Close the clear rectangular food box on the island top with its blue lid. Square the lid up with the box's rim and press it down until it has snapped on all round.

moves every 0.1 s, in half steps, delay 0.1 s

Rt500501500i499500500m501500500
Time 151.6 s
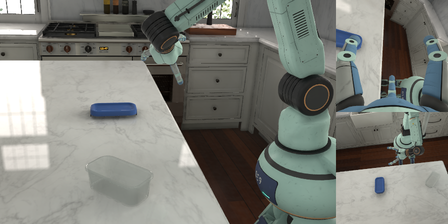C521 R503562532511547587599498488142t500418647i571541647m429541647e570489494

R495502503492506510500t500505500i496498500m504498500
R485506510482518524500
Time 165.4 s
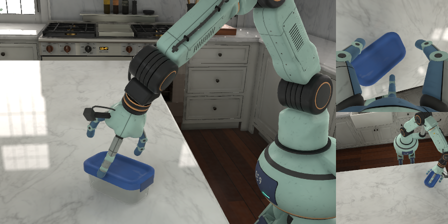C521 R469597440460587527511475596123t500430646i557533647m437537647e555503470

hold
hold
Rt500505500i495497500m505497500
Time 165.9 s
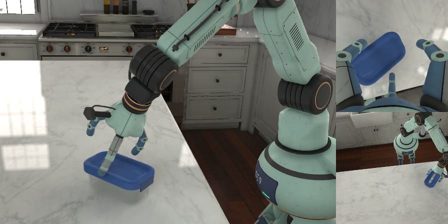C521 R469597440460587527511475596110t500437646i554531647m445532647e555503470

R506504501t500508500i490494500m510494500
R504504499t500505500i490494500m510494500
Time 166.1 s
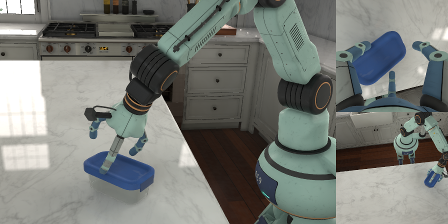C521 R469598440460587527511475596097t500442646i548528647m451529646e555503470

R506504498t500505500i489494500m510494500
R506504498t500506500i490494500m510494500
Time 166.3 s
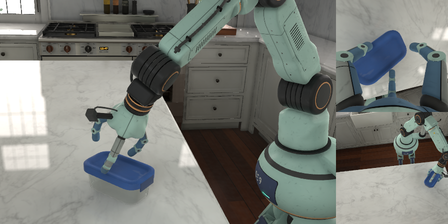C521 R470598440460587527511475596085t500445646i542524647m457525646e555503470

R506504501t500508500i490494500m510494500
R506504501t500508500i490494500m510494500
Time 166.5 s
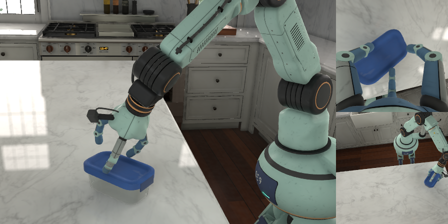C521 R471598440460587527511475596073t500450646i536520647m463522647e556502470

R507504500t500512500i489494500m510494500
R506504498t500512500i489494500m510494500
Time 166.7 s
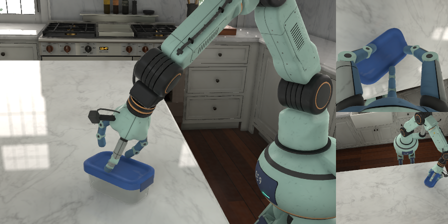C521 R471599440460587527511475596063t500454646i531518647m468519647e556502470

R504506499t500512500i489494500m510494500
R504506499t500512500i495497500m510494500
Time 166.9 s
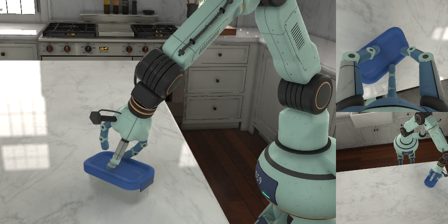C521 R472599439459587527511475596048t500462647i525514647m473515647e556502470

R507506500t500512500i495497500m504497500
R507506500t500506500i498499499
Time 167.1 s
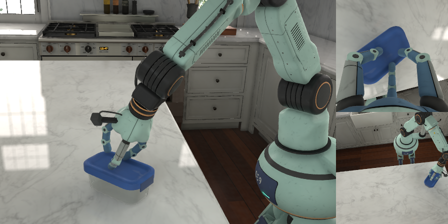C521 R473600439460587527511475596034t500472647i520512647m480512647e556502470

R503506501t500507497i487493495m512493495
R500506500t500504500i499500500m502499500
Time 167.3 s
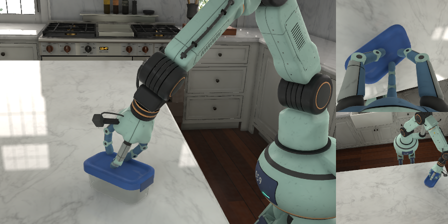C521 R473601439460587527511475596027t500476646i517510645m482510646e556502470

R500508500t500509497i490494495m511494495
R500510500t500501502i505503502m496503502
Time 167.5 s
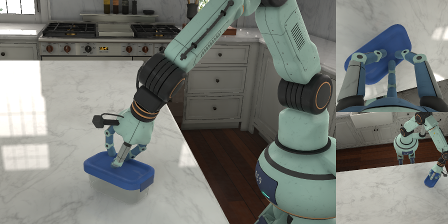C521 R473602439460587527511475596019t500480645i514508645m486508645e556502470

R500510500
R500510500t500497502
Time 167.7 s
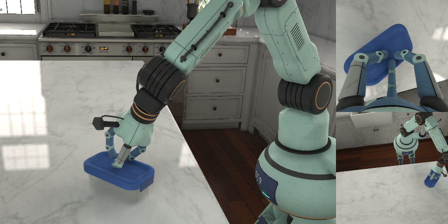C521 R473602439459587527511475596020t500482645i516509645m484509646e556503469

R500516500
R498520501t500495502
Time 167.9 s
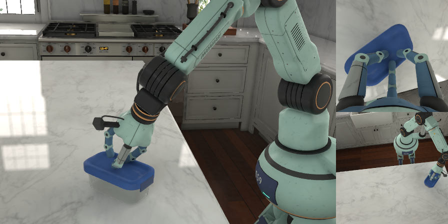C521 R473602439459587527511476596022t500483645i518510646m484510646e556503469

R499524503t500494502m497500501
R501526504t500492504m496500502
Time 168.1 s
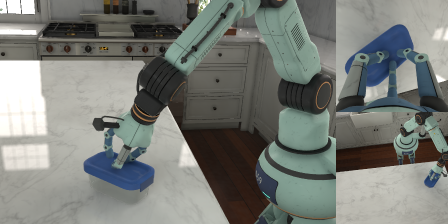C521 R473603439459587527511476596021t500484644i518511646m485512645e555503469

R501530504t500491504m495499502
R501536504503500498500t500489505m494499503
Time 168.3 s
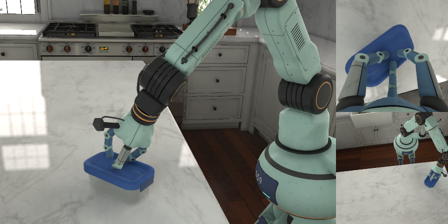C521 R473603439458587526512476596021t500484644i518511646m485512645e555503469

R501538504t500488505m493498503
R497502499500500500500t500486506m492498503
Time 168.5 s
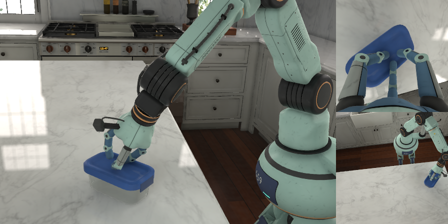C521 R473603439458587527512476596021t500485643i518511646m485512645e555503469

Rt500485507m491497504
Rt500486505m491498503
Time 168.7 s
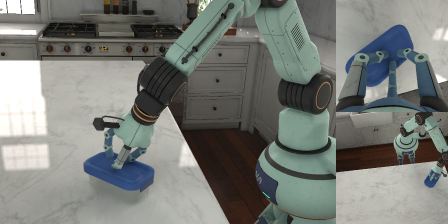C521 R473602439458587526512477597025t500480646i518511646m482511646e556503469

Rt500488504
Rm493499502
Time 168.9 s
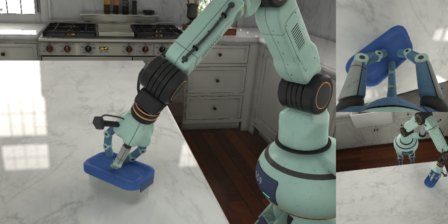C521 R473602439458587526512477597026t500479647i518511646m482510647e556503470

hold
R499510498m493500502
R499502498
R499494498
R501486497
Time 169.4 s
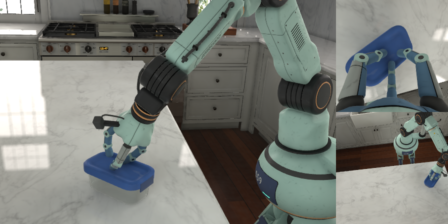C521 R473602439458587526512477597030t500475648i518511646m479510648e556502470

R501480497t500495501m499501500
R500484500t500505498m504501498
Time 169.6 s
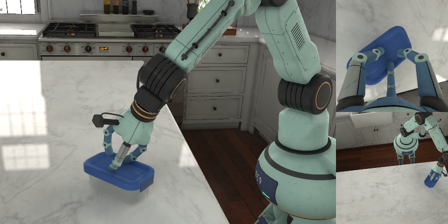C521 R473600439458587526512476596036t500469650i518511646m476510648e557502470

Rt500509497m505501498
Rt500509497m504500499
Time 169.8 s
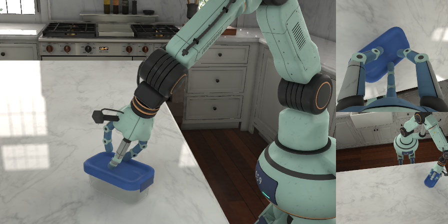C521 R473598439458587526512476596033t500472649i518511646m478511647e557501470

hold
R500496500t500496499i506503500m496503500
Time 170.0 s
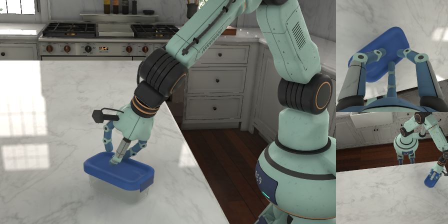C521 R473598439458587526512476596028t500477647i518511646m480511647e557501470

R507470503t500482500i516509500m485509500
R514440507500498500500t500471500i525514500m475515500
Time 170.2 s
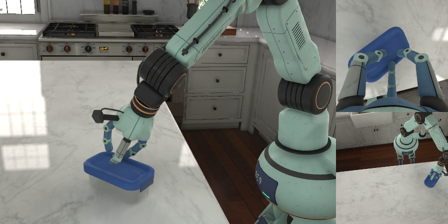C521 R473597439458587527512476596033t500475647i521512646m478512647e558500471

R530426516499492498500t500465500i531518500m469518500
R544428524499486498500t500463500i533519500m467519500
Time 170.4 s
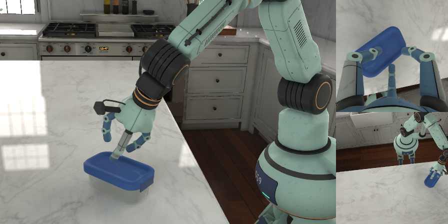C521 R475590440458587526510476597071t500455647i537521647m463521647e563496475

R555430529500482500500t500468499i528516500m471517499
R557436532502480499500t500482499i518511499
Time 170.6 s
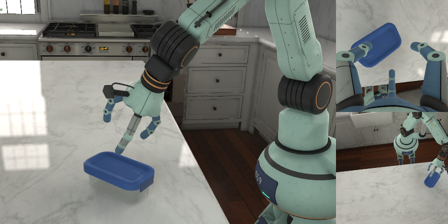C521 R480582442456587522504477597120t500430648i558533648m442533648e570491481

R554440532501480497500t500493499
R549446528501482497500
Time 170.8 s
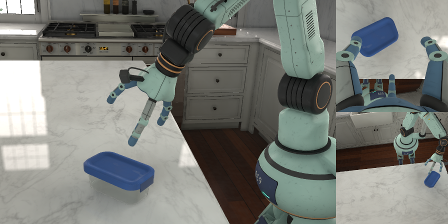C521 R487575446455587519496476597142t500419647i570540647m430540647e578487488

R540456521499486498500i501500500
R529468515499490498500
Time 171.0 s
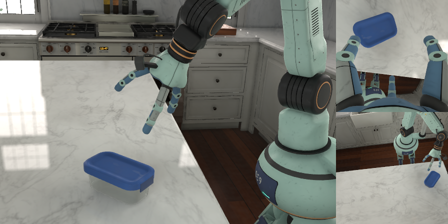C521 R492569448454587516490477597142t500418647i571541647m429541647e584485493

R514482507501494497500
R504496502502498499500
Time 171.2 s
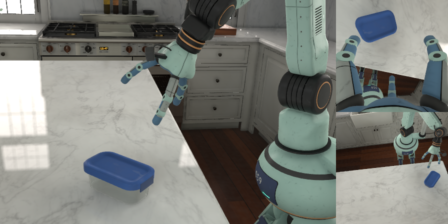C521 R495566450454588514486477596142t500418646i571541647m429541647e586484495

hold
hold
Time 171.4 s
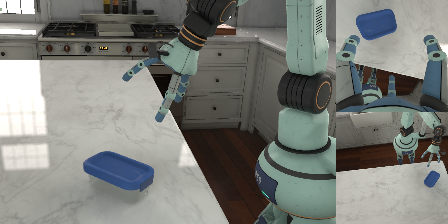C521 R495566450454588514486477596142t500418646i571541647m429541647e586484495

hold
hold
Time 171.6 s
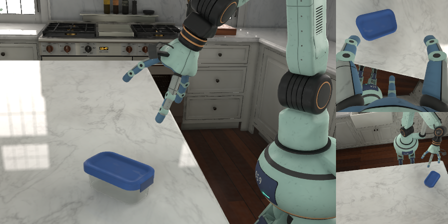C521 R495566450454588514486477596142t500418646i571541647m429541647e586484495

hold
hold
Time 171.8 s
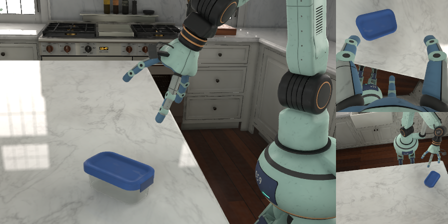C521 R495566450454588514486477596142t500418646i571541647m429541647e586484495

hold
hold
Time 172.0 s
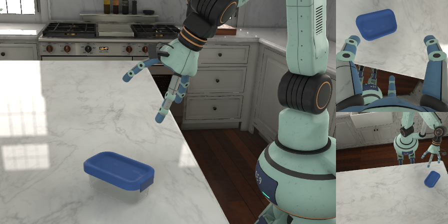C521 R495566450454588514486477596142t500418646i571541647m429541647e586484495

hold
hold
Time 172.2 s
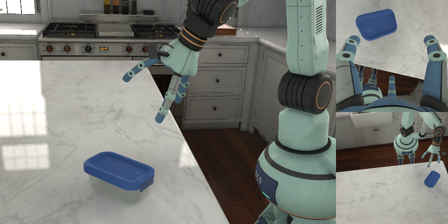C521 R495566450454588514486477596142t500418646i571541647m429541647e586484495

done
